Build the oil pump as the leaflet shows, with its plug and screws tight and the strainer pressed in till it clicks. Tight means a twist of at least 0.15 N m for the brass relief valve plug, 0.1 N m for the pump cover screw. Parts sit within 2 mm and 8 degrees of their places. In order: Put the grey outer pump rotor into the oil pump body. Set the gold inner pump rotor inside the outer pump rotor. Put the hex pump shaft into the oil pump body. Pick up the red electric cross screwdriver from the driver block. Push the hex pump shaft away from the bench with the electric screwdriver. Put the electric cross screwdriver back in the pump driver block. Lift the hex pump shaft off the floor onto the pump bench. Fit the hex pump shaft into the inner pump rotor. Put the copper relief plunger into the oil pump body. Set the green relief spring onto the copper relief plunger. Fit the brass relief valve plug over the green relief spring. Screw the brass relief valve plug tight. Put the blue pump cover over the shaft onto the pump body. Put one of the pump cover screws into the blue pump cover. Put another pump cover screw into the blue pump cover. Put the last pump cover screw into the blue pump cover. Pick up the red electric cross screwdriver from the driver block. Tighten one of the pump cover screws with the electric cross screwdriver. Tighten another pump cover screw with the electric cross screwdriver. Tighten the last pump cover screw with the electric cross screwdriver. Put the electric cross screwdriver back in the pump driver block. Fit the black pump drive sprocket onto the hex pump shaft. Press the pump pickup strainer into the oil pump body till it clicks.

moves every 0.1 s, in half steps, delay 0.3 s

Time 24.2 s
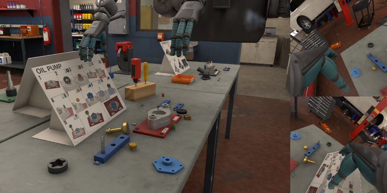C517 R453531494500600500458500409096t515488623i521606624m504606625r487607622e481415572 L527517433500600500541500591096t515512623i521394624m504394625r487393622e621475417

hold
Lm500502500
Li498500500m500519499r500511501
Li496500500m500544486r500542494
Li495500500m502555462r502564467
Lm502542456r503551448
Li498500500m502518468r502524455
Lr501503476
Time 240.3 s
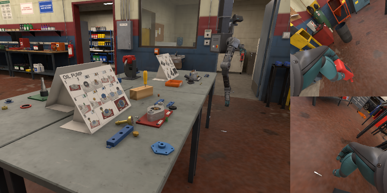C517 R780708849503599512472512405036t515521625i521572626m504572625r488573622e757574851 L886552999500600500405500531035t516479624i521429625m504428625r487435622e797533999

R500548500e504546502 L502546502e500544500
R500544500e500544500 L500542500r501503499e500544500
R500544500e500544500 L500540500e500544500
R500544500e500544500 L500542500e500544500
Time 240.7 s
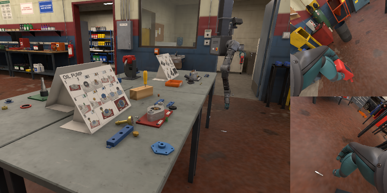C517 R780718849504599512472512405036t515521625i521572626m504572625r488573622e758584852 L886562999500600500405500531035t515479624i521429625m504428625r488434622e797542999

R500546500e502546500 L500544502e500544500
R502544500e498544498 L500542500e502544500
R500544500e498546498 L500542500e502546500
R500546500e500546500 L502544500e502546500
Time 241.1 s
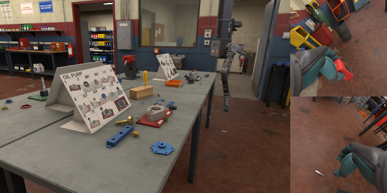C517 R780727849504599512472512405036t515521625i521572626m504572625r488573622e758592852 L886571999500600500405500531035t515479624i522429625m504428625r488435622e797551999

R500546500e500546500 L500544500e500546500
R502546500e500546502 L500544500e500546500
R500544500e500544500 L500542500e500544500
R500544500e500544500 L502542500e502542500
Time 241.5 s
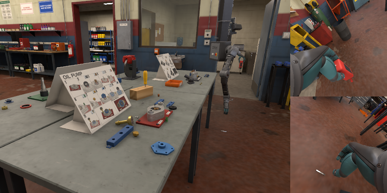C517 R780736849503599512472512405036t515521625i521572626m504572625r488573622e758602852 L886580999500600500405500531035t515479624i522429625m504428625r488435622e797560999

R500542500e498544498 L502540500e502542500
R502546500e500546500 L500544502e500544500
R500546500e500546500 L500542502e500546500
R500548500e502546502 L500544500e500546500
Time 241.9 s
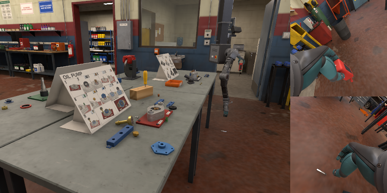C517 R780745849503599512472512405036t515521625i521572626m504572625r488573622e759611852 L886589999500600500405500531035t515479624i522429625m504428625r488435622e797569999

R500544500e500544500 L500542500e502544500
R502542500e498544498 L500542500e502544500
R502544502e498544498 L500542500e502544500
R500546500e500546500 L500544500e502546500
